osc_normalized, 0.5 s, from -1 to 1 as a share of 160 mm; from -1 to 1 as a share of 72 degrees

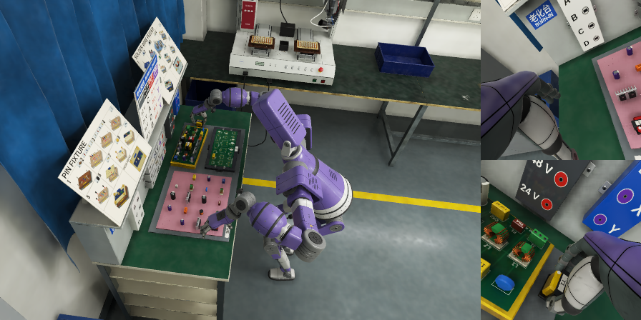R 627 -454 51, 0 0 -100, 100 -7 0, 41, tips 15 18 124, 24 73 125, 6 75 125, -10 40 64. L 420 380 197, 0 0 -100, -97 -26 0, 96, tips 15 12 123, 21 -106 124, 4 -106 125, -13 -107 122. Base. Camera 339 1155 1480, 1 -68 -73, -100 -7 6

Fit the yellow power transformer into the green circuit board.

[-0.115, 0.099, 0.374, 0.000, -0.001, 0.101, 0.48, -0.005, 0.008, -0.002, 0.000, -0.006, -0.002, 0.000, -0.009, -0.001, 0.000, 0.007, -0.028, 0.000, 0.000, 0.000, 0.000, 0.000, 0.000, -1.00, 0.000, 0.000, 0.000, 0.000, 0.000, 0.000, 0.000, 0.000, 0.000, 0.000, 0.000, 0.000, 0.000, 0.000, 0.000]
